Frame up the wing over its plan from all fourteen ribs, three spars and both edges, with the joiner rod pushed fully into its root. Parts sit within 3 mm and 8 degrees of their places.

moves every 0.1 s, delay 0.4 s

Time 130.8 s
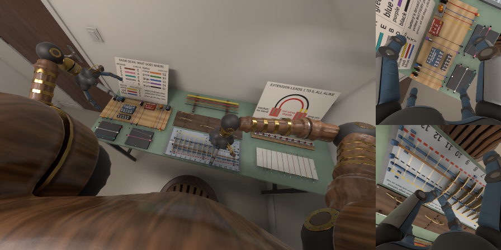C560 R546685316500600501407500537000t500492679i631500668m500510679r362500665e644596290 L378639388532594513578481441196t500610679i610500679m500390679r390500679e349613283

hold
R500499499500500500500
R501502499
R501508498
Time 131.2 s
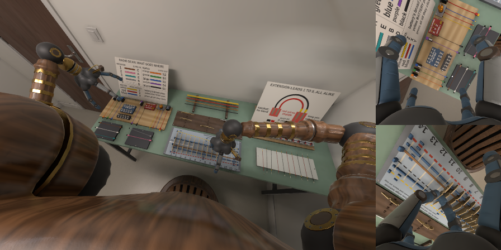C560 R547686311500600500403500524000t500492679i631500668m500510679r362500665e646593289 L378639388532594513578481441196t500610679i610500679m500390679r390500679e349613283

R501511498
R501510499
R501508499
R501506499
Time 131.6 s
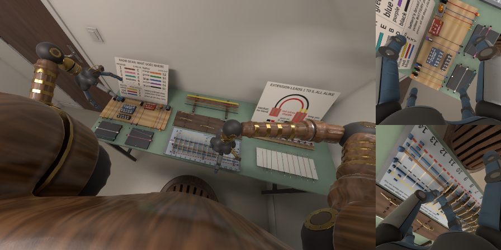C560 R547686311500600500403500524000t500492679i631500668m500510679r362500665e646593289 L378639388532594513579482441196t500610679i610500679m500390679r390500679e349613283

R501504499
R500503499
R500502499
R501501499
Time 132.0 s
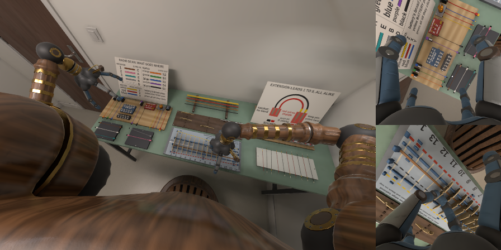C560 R547691310500600500403500524000t500492679i631500668m500510679r362500665e646596288 L378639388532594513578482441196t500610679i610500679m500390679r390500679e349613283

Re500497502
hold
hold
hold
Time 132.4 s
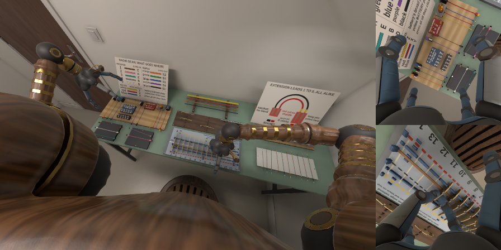C560 R547692311500600500403500524000t500492679i631500668m500510679r362500665e646597288 L378639388532594513578482441196t500610679i610500679m500390679r390500679e349613283

Rt500502499m500497499
Rt500499500m500499500
Rm500501500
Rt500498500m500502500
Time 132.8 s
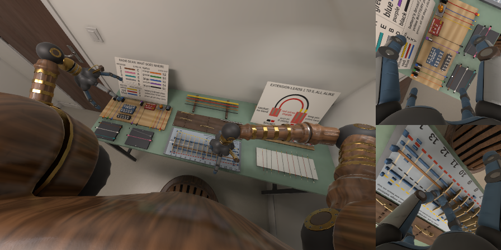C560 R547692311500600500403500524000t500492679i631500668m500510679r362500665e646596288 L378639388532594513578482441196t500610679i610500679m500390679r390500679e349613283

Rt500498500m500503500
Rt500497500m500503500
Rt500497500m500504500
Rm500503500
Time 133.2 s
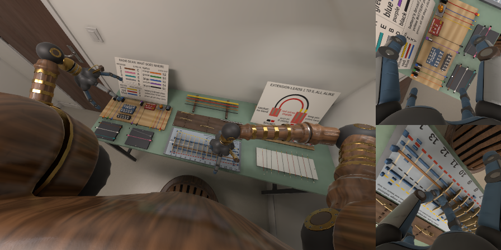C560 R547692311500600500403500524001t500490680i631500668m500511680r362500665e646596288 L378639388532594513578482441196t500610679i610500679m500390679r390500679e349613283

Rt500498500i503500498m500501500r499500499
Rr498500499
R500498499i503500498
R500495499m500501500
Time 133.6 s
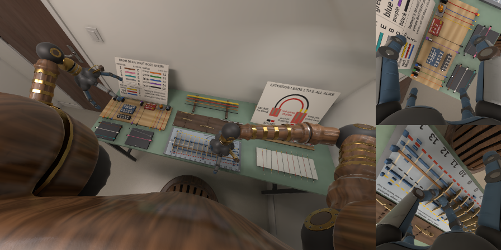C560 R547692311500600500403500524007t500487680i631500668m500514679r362500665e646596288 L378639388532594513578482441196t500610679i610500679m500390679r390500679e349613283

R501490498i503500498r499500499
R501485498i507500495m500499500r496500496
R499484501500501501500i508500495m500499500r495500495
R496488507500504500500i507500495r495500496
R491493516500509500500t500501499i505500496r493500494
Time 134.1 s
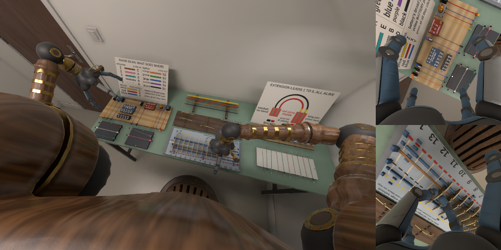C560 R547691311500600500403500524009t500486679i634500666m500515679r361500664e646596288 L378639388532594513578482441196t500610679i610500679m500390679r390500679e349613283

R483497526500515500500i503500497r493500494
R477499536500521500500i505500496
R472500545501526500500r496500496e468519525
R469500549501529500500r498500498e463519527
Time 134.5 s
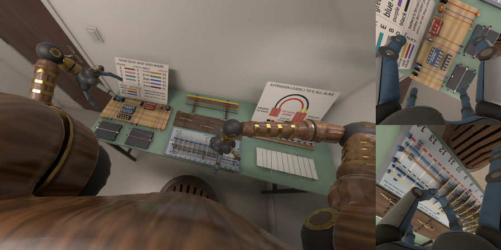C560 R546685312500600500404500527009t500486680i643500660m500514679r361500664e646593289 L378639388532594513578482441196t500610679i610500679m500390679r390500679e349613283

R468499551501530500500i501500499r498500498e460518526
R468499551501530500500r496500497e458515525
R468500551501530500500e457512525
R468500551502530500500r498500498e456510524
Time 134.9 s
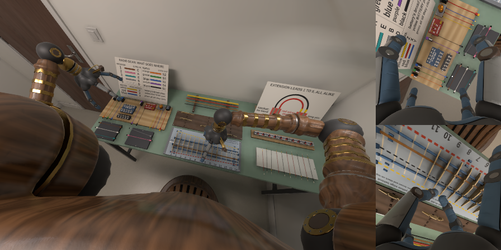C560 R537685328500600500416500555008t500487679i645500659m500514679r356500659e636600298 L378639388532594513579482441196t500610679i610500679m500390679r390500679e349613283

R468499552502530500500e455506523
R468499552502530500500e453503522
R468500551502530500500e451500521
R471501547502528501500e453498519
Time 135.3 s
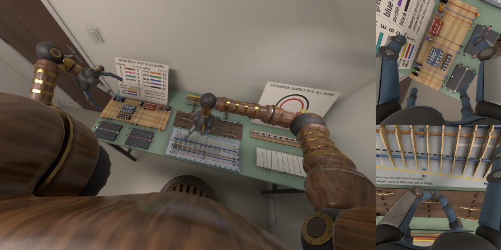C560 R522685350500600498450501587008t500487679i646500658m500514679r355500658e618607309 L378639388532594513579482441196t500610679i610500679m500390679r390500679e349613283

R475501541503524501500
R482501530503517500500
R489500519502511500500
R495499511502506500500
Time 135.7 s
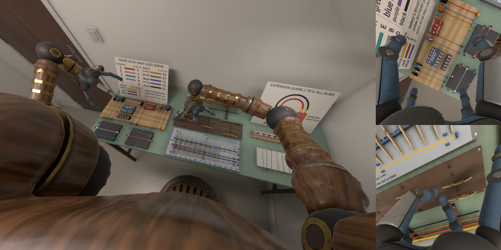C560 R508685373501600498494502600008t500487679i646500658m500514679r354500657e597608319 L378639388532594513579482441196t500610679i610500679m500390679r390500679e350613282

hold
hold
hold
hold
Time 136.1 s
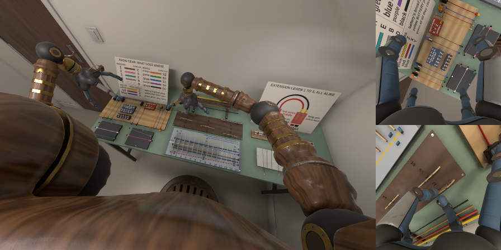C560 R500686387500600498522502597008t500487679i646500658m500514679r354500657e582607324 L378639388532594513579482441196t500610679i610500679m500390679r390500679e350613282

R500506499
R500513499
R501514498
R501511498
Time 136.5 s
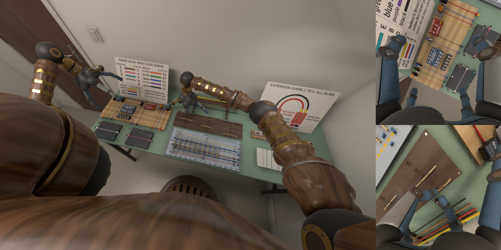C560 R499686389500600499524500597008t500487679i646500658m500514679r354500657e581607324 L378639388532594513579482441196t500610679i610500679m500390679r390500679e350613282

R501508499
R500505499
R500502499
hold
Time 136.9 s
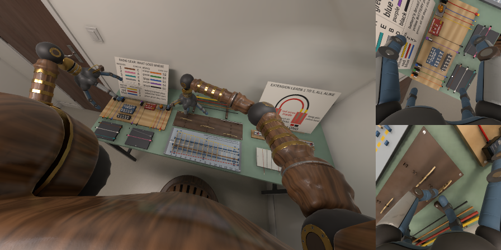C560 R499690389500600499524500597008t500487679i646500658m500514679r354500657e580609323 L378639388532594513579481441196t500610679i610500679m500390679r390500679e350613282

hold
Rt500502501m500497500
Rt500504501m500494500
Rt500505500
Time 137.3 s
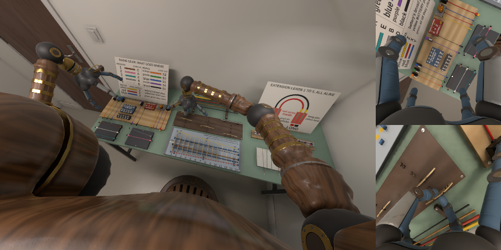C560 R499693389500600500524500597008t500487679i647500657m500514679r354500657e580611323 L378639388532594513578482441196t500610679i610500679m500390679r390500679e350613282

Rt500506499m500494499
Rt500504498i497500502m500495497r502500502
Ri495500505m500494496r506500505
Ri493500506r507500506
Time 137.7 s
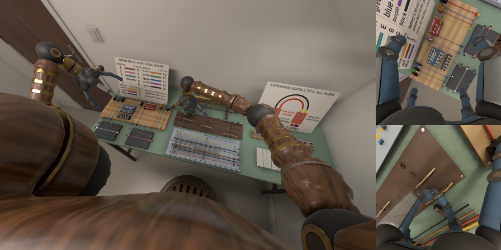C560 R499693389500600500524500597003t500489680i647500657m500511680r354500657e580611323 L378639388532594513578482441196t500610679i610500679m500390679r390500679e350613282

Rt500503498i493500506r506500505
Ri493500506m500495497r506500505
R502496498i492500506r505500504e497495503
R502491498500500499500e499492504
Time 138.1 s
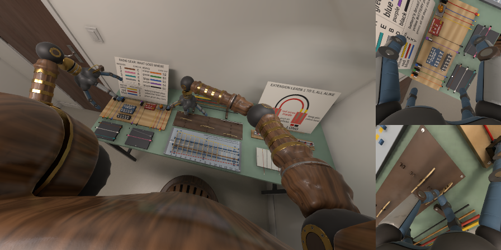C560 R499693389500600500524500597000t500491679i646500657m500510679r357500660e580611323 L378639388532594513579482441196t500610679i610500679m500390679r390500679e350613282

R501483499i492500506r501500501
R501478498i493500505
R504480494500497500500
R509486487500494500500i496500503r498500498
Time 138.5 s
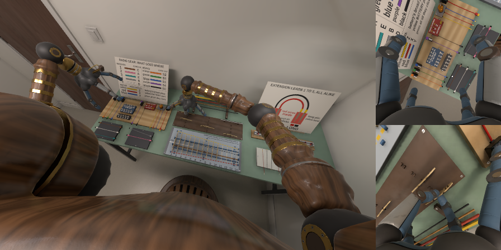C560 R499692389499600500524500597000t500491679i641500662m500510679r364500666e581610323 L378639388532594513578482441196t500610679i610500679m500390679r390500679e350613282

R517493477500488500500
R524497467499482500500e532502490
R531499456499476500500e541502485
R536500449499472500500e547502480
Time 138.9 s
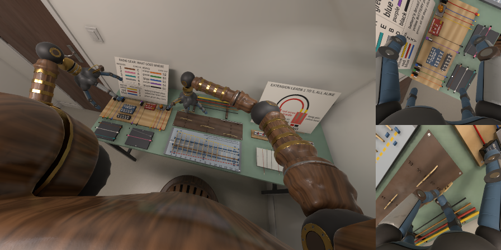C560 R500684387500600501521500598000t500491679i633500667m500510679r364500666e583607324 L378639388532594513578481441196t500610679i610500679m500390679r390500679e350613282

R538500446499470500500e548500477
R539500445499469499500e547496476
R539500445499469499500e545493475
R539500445498470499500e544491473
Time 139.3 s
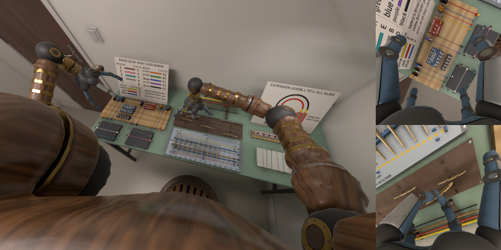C560 R511683371500600501490499600000t500491679i632500668m500510679r367500668e599608318 L378639388532594513578481441196t500610679i610500679m500390679r390500679e350613282

R539500445498470499500e543487472
R539500445499470499500e542483471
R539501445498470499500e541480470
R537502447498470500500e537477470
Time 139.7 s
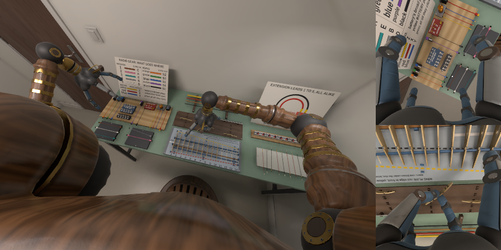C560 R527683348500600502447498585000t500491679i632500668m500510679r367500668e621607307 L378639388532594513578481441196t500610679i610500679m500390679r390500679e349613283

R533503454498474500500
R528504461499479499500
R519504473499486499500
R511503484499491500500
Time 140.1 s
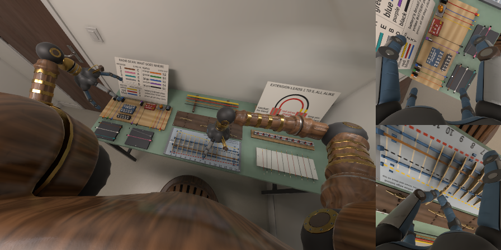C560 R544684324500600501415499552000t500491679i632500668m500510679r367500668e640600293 L378639388532594513578481441196t500610679i610500679m500390679r390500679e349613283

R506501493
hold
hold
hold
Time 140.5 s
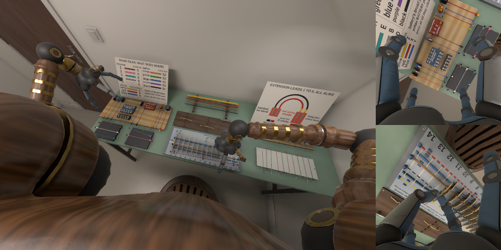C560 R553685310500600501404499526000t500491679i632500668m500510679r367500668e651593282 L378639388532594513578482441196t500610679i610500679m500390679r390500679e349613283

R500505498
R500510497499499500500
R501511497
R501509498500500500500
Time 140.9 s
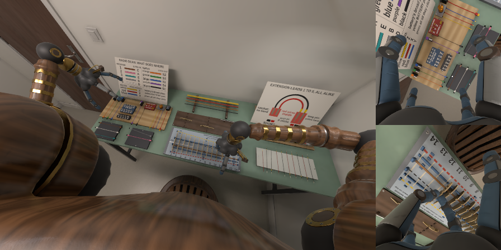C560 R555686309500600500403500524000t500491679i632500668m500510679r367500668e652592281 L378639388532594513578481441196t500610679i610500679m500390679r390500679e349613283

R501507499
R500505499
R500504499
R501503499
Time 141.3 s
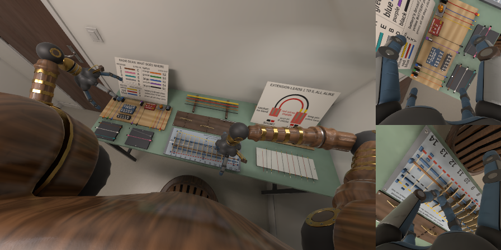C560 R555690308500600499403500523000t500491679i632500668m500510679r367500668e652593281 L378639388532594513579482441196t500610679i610500679m500390679r390500679e349613283

R501502499
hold
hold
Rt500502499m500498499r497500498
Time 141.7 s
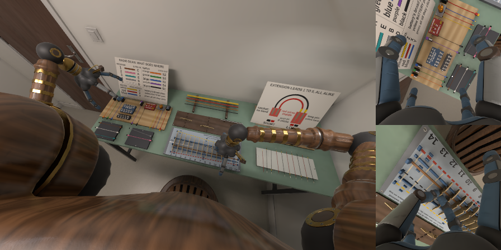C560 R554692308500600499403500524000t500491679i632500668m500510679r367500668e651595280 L378639388532594513579482441196t500610679i610500679m500390679r390500679e349613283

Rt500501500m500499500r499500500
Rt500499500m500501500
Rt500498500m500502500
Rt500497499m500502499r502500501
Rt500497500m500503500r503500502
